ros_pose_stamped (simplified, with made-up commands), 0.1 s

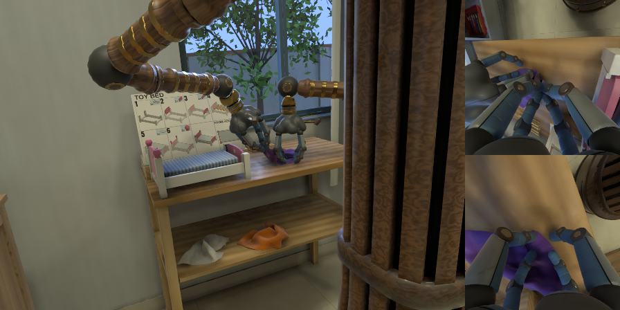R 618 -136 780, 0 0 -100, -23 97 0, 45, tips 0 -32 179, 32 0 179, 0 32 179, -32 0 179. L 617 -13 847, -2 -50 -87, -69 64 -35, 0, tips 0 9 179, 12 2 179, 0 -10 181, -11 -2 180. Base. Camera -446 514 1144, 90 -34 -26, -37 -92 -8
right_pose: {position: {x: 0.6185, y: -0.1361, z: 0.7799}, orientation: {x: -0.117, y: 0.993, z: 0.002, w: 0.001}}
right_gripper: {position: 0.0446}
right_thumb: {thumb_x: 0.0000, thumb_y: -0.0318, thumb_z: 0.1788}
right_index: {index_x: 0.0322, index_y: -0.0002, index_z: 0.1788}
right_middle: {middle_x: -0.0002, middle_y: 0.0323, middle_z: 0.1787}
right_ring: {ring_x: -0.0321, ring_y: 0.0001, ring_z: 0.1789}
left_pose: {position: {x: 0.6170, y: -0.0126, z: 0.8470}, orientation: {x: 0.356, y: -0.898, z: 0.236, w: 0.102}}
left_gripper: {position: 0.0000}
left_thumb: {thumb_x: 0.0000, thumb_y: 0.0095, thumb_z: 0.1786}
left_index: {index_x: 0.0117, index_y: 0.0019, index_z: 0.1792}
left_middle: {middle_x: -0.0002, middle_y: -0.0100, middle_z: 0.1806}
left_ring: {ring_x: -0.0111, ring_y: -0.0016, ring_z: 0.1797}
base: {forward: 0.0000, left: 0.0000, turn_left: 0.000}

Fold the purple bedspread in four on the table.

right_pose: {position: {x: 0.6183, y: -0.1358, z: 0.7777}, orientation: {x: -0.117, y: 0.993, z: 0.002, w: 0.001}}
right_gripper: {position: 0.0448}
right_thumb: {thumb_x: 0.0000, thumb_y: -0.0323, thumb_z: 0.1791}
right_index: {index_x: 0.0326, index_y: -0.0002, index_z: 0.1789}
right_middle: {middle_x: -0.0002, middle_y: 0.0319, middle_z: 0.1789}
right_ring: {ring_x: -0.0320, ring_y: 0.0001, ring_z: 0.1790}
left_thumb: {thumb_x: 0.0000, thumb_y: -0.0110, thumb_z: 0.1653}
left_index: {index_x: -0.0186, index_y: -0.0002, index_z: 0.1579}
left_middle: {middle_x: 0.0001, middle_y: 0.0229, middle_z: 0.1564}
left_ring: {ring_x: 0.0202, ring_y: 0.0003, ring_z: 0.1573}
base: {forward: 0.0001, left: 0.0000, turn_left: 0.000}
